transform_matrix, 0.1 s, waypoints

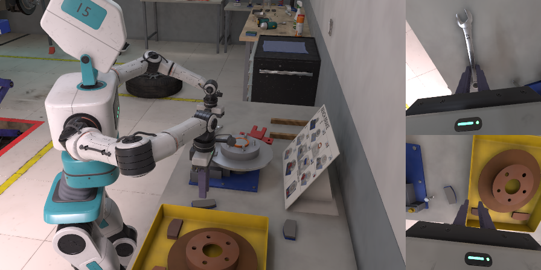R 426 -259 153, 0 0 -100, -36 -93 0, 28. L 549 389 13, 0 0 -100, 85 -53 0, 16. Base. Camera 281 -1277 909, 12 88 -47, 99 -14 0
right matrix: 0.934 -0.356 -0.002 0.426 -0.356 -0.934 0.003 -0.259 -0.003 -0.002 -1.000 0.153; gripper: 0.028
left matrix: 0.535 0.845 0.002 0.549 0.845 -0.535 0.003 0.389 0.003 0.001 -1.000 0.013; gripper: 0.016
base: 0.000 0.000 0.000

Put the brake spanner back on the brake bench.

right matrix: 0.934 -0.358 -0.001 0.426 -0.357 -0.934 0.002 -0.258 -0.002 -0.001 -1.000 0.152
left matrix: 0.545 0.838 0.001 0.549 0.838 -0.545 0.000 0.389 0.000 0.001 -1.000 0.013; gripper: 0.040
